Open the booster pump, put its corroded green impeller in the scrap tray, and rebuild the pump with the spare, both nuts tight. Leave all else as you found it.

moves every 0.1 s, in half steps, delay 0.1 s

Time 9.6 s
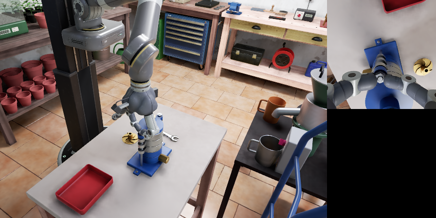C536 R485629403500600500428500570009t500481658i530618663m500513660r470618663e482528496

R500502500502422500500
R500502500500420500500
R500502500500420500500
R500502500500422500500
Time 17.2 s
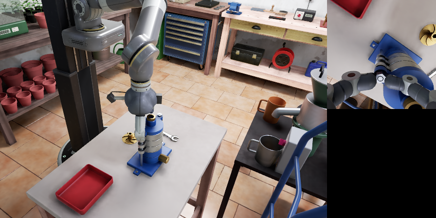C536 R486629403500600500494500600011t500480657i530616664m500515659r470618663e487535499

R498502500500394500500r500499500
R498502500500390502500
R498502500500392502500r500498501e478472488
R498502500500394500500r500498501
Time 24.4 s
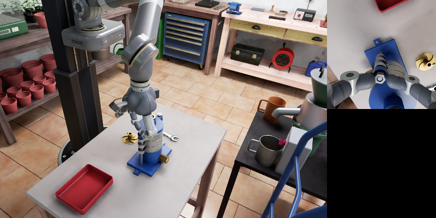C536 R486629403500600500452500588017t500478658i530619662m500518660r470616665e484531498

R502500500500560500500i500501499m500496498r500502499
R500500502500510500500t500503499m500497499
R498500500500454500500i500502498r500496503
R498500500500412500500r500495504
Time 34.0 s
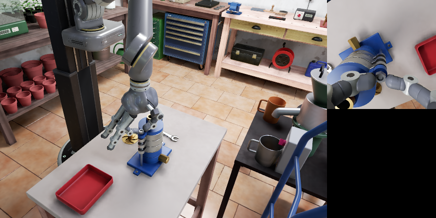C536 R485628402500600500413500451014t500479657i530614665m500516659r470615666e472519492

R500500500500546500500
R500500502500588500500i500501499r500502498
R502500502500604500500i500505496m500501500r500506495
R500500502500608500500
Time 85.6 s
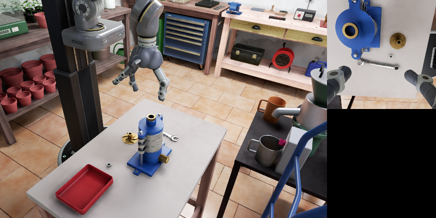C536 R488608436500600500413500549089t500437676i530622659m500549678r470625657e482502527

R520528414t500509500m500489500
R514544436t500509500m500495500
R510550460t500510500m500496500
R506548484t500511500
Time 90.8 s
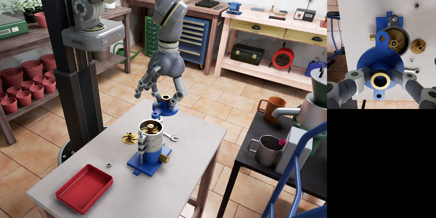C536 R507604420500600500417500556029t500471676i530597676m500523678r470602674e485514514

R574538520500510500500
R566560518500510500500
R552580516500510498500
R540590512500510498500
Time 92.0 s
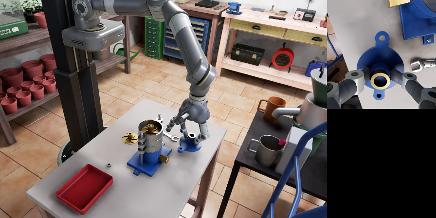C536 R534656427500600500429500570029t500471676i530597676m500523678r470602674e498551512

R500524500
R498518500500500500500t500517494m500473489r500505497
R498508500t500506498m500491497r500502499
Rt500499500m500501500r500501500
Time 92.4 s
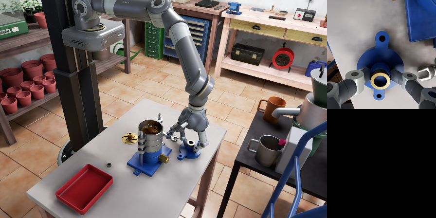C536 R534664427500600500429500570029t500471676i530597676m500523678r470602674e498556510

Rt500498500m500502500r500499500
Rt500497500m500503500
Rt500496500m500503500r500498501
Rt500493500i500514492m500509500r500510494
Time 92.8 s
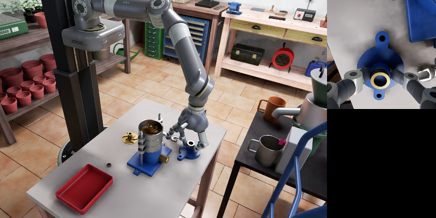C536 R534664427500600500429500570035t500468676i530597676m500526678r470601674e498556510

Rt500495500i500517490m500508500r500516489
Rt500498500i500516490r500517488
Ri500514490m500502500r500513490
Ri500512490r500510492
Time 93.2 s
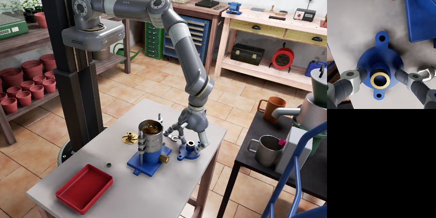C536 R534664427500600500429500570048t500463676i530611667m500534678r470614666e498556510

Ri500509492
Ri500506495
Rr500502498
hold
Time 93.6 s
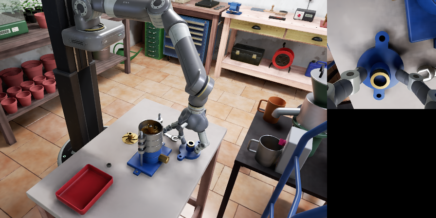C536 R534664427500600500429500570048t500463676i530623658m500534678r470623658e498556510

R500498500
R500488500r500502498
R500472500
R498448500r500503497
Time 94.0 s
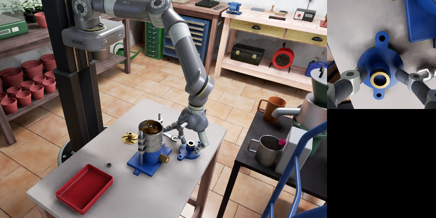C536 R534663427500600500429500570048t500463676i530625657m500534678r470623659e498556511

R496428500t500496500m500504500
R496410498t500488500m500512500
R492402496t500480500m500520500
R482400496500496502500t500474500m500525500
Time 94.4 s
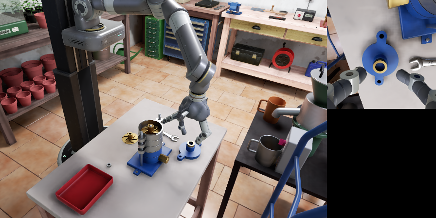C536 R533648427500600500429500570055t500460676i530625657m500538678r470622659e497546513

R474402494500492500500
R462406490502490500500
R448414484502488502500e480446500
R434430480500486502500
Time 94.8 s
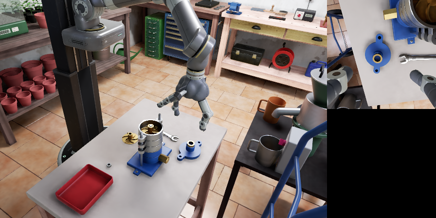C536 R528627425501600500425501566102t500437676i530625657m500562679r470622659e494531515

R422450478500486500500
R412474476502488500500
R406498474502488502500
R412524476500488502500
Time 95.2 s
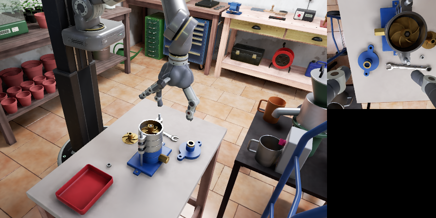C536 R511615421501600500419501558105t500435676i530625657m500563678r470622659e489520514

R424540478500488500500
R446546486500490500500
R468546492500494502500
R488546498500496502500
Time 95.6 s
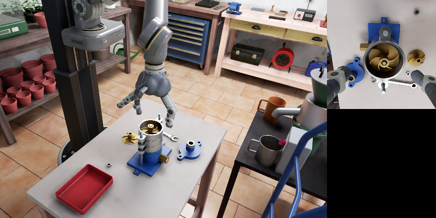C536 R494622416501600500414501551105t500435676i530625657m500563678r470622659e485519508

R498544500
R500536500
R500528500t500508500m500497500r500502498
R500514500m500496500
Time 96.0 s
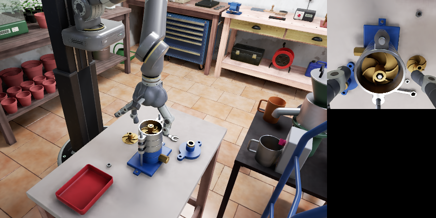C536 R493632416500600500413500549105t500435676i530625657m500563678r470622659e486524506

hold
Rt500502500m500496500r500503497
Rt500496500m500496500
Rm500496500
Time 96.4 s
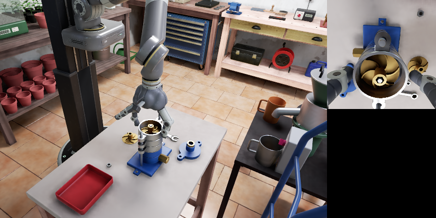C536 R493634416500600500413500549095t500441676i530625657m500558678r470621660e487525506

R500500500500502500500m500495500
Rm500495500
R500500500500500500500m500495500
Rm500500499
Rt500510500i500498501m500489499r500503498
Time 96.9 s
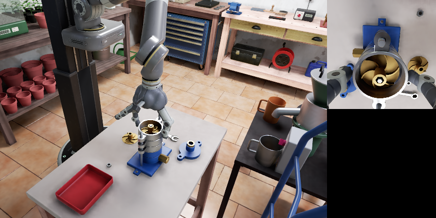C536 R493634416500600500413500550093t500437676i530625657m500553678r470621660e487525506

Rt500521499i500495504m500472496r500499500
Rt500532497i500493506m500456490r500496504
R500498500t500534495i500492506m500453487r500492506
R500492500t500536494i500492506m500451485r500492506
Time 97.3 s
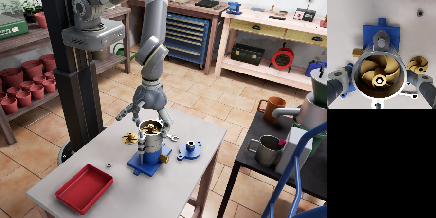C536 R493634416500600500413500550085t500441676i530620661m500549678r470619662e487525506

R500484500i500492506r500492506
R500476500i500492505r500492505
R500470500i500492505r500492505
R500460500i500492505r500492505
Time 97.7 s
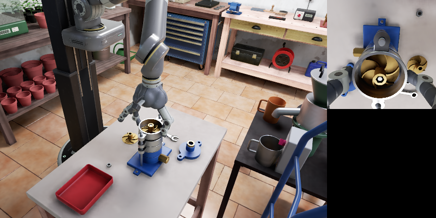C536 R493632416500600500413499550084t500442676i530609669m500550678r470609669e486524506

R500442500i500492505r500492505
R498434502i500492505r500492504
R494434502
R482450506
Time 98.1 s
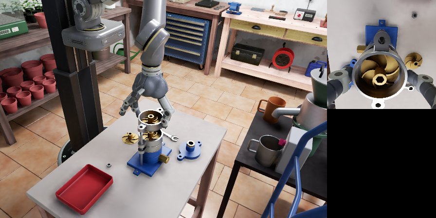C536 R493621416500600500413500550084t500442676i530600674m500550678r470599674e485518508

R468466510r500496501
R448490516
R432508518
R420530522
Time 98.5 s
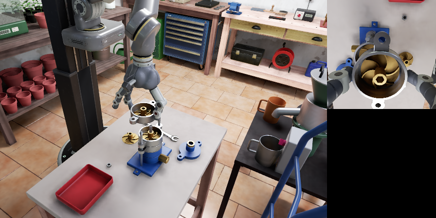C536 R484616418500600500413500550084t500442676i530598675m500550678r470594676e482512510

R414546524e492496496
R416558524e494504488
R420562522
R424568522
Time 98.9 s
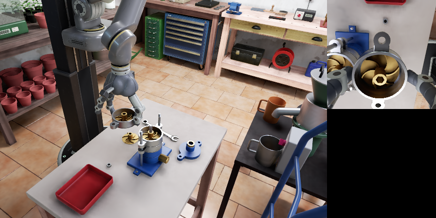C536 R466628423500600500413500550084t500442676i530598675m500550678r470594676e480511509

R426572522
R434576520
R440580516
R450584514
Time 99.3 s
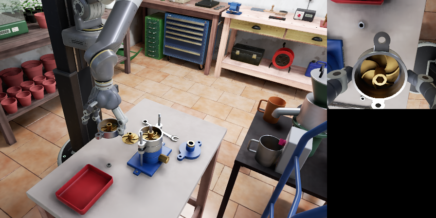C536 R451646427500600500413500550084t500442676i530598675m500550678r470594676e478515501

R462582512
R476566508
R488548506
R496528502
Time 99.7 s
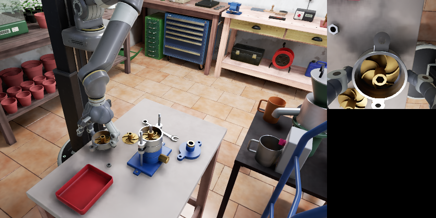C536 R443663429500600501413500550084t500442676i530598675m500550678r470594676e476524492

R500518502t500526497m500462491
R500506500t500509500m500486499
Rt500499500m500501500
Rt500498500m500502500
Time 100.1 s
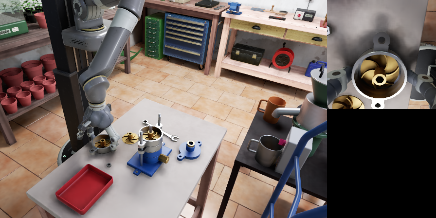C536 R443667430500600500413499550086t500441676i530598675m500550678r470594676e476527490

Rt500497500m500503500
Rt500496500m500503500
Rt500491500i500513492m500512500r500513493
Rt500491500i500519488m500511500r500517491
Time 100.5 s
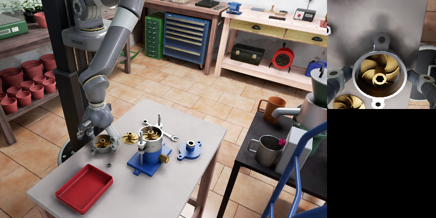C536 R443667430500600500413500550093t500438676i530598675m500554678r470594676e476527490

Rt500494500i500520487m500508500r500522488
Rt500499500i500514490m500502500r500515491
Rt500503500i500509493r500512491
Rt500504500i500505495r500507494
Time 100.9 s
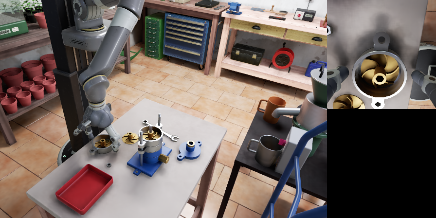C536 R443667430500600500413500550109t500431676i530620661m500563678r470618663e476527490

Ri500503497r500505496
Ri500504496r500505496
R500492500i500505496r500504497
R500480500
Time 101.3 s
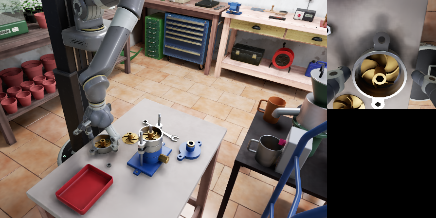C536 R443667430500600500413500550106t500434676i530621661m500563678r470622659e476527490

R502458500
R502438500
R510422498
R522410494
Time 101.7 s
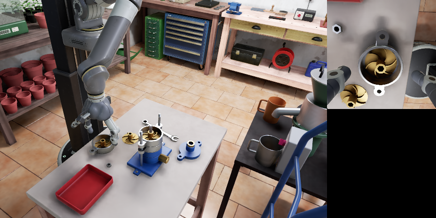C536 R443656430500600500413500550106t500435676i530625657m500563678r470624657e476521494

R536408490
R548414486
R560422484
R568428482
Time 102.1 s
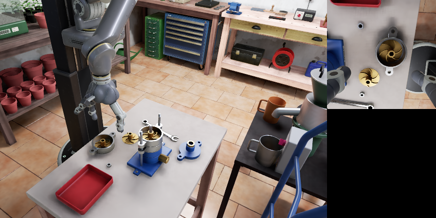C536 R452637427500600500413500550106t500435676i530625657m500563678r470625657e476511503

R574436478
R580444476
R586456476
R590468476
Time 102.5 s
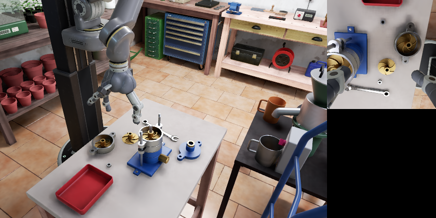C536 R469623422500600500413500550106t500435676i530625657m500563678r470625657e479509509

R586486476
R580504478
R564526482
R550544486
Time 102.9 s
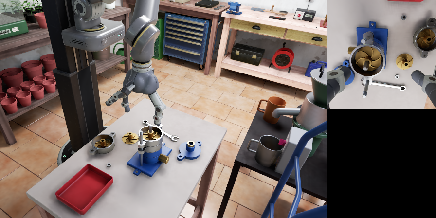C536 R487621417499600500413499550106t500435676i530625657m500563678r470625657e483515509

R532554492
R516556496
R504552498
R500546498
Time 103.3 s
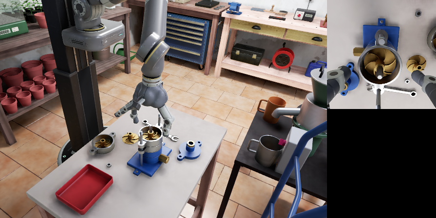C536 R493633416499600501413499550106t500435676i530625657m500563678r470625657e486523506

R500536498
R500530502m500499500
R500518502t500504500m500495500
hold
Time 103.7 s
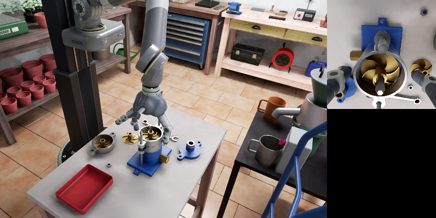C536 R493641416500600500413500550105t500435676i530625657m500563678r470625657e487528504

Rt500504500m500495500
Rt500503500m500495500
Rm500495500
Rt500502500m500495500
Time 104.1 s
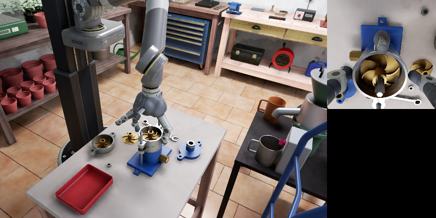C536 R493641416500600500413500550095t500439676i530625657m500557678r470625657e487528504

Rt500503500m500495500
Rt500504500m500495500
Rm500495500
Rt500506500i500498501m500489499r500499501
Rt500519499i500495504m500470495r500493506
Rt500531496i500493506m500454488
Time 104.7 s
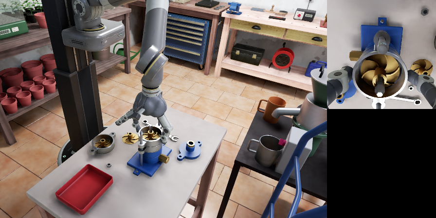C536 R493641416500600500413500550087t500441676i530623658m500551678r470624657e487528504

Rt500533495i500492506m500452487r500492506
R500494500t500535494i500492506m500451485r500492506
R500486500i500492506m500450485r500492506
R500478500i500492505r500492505
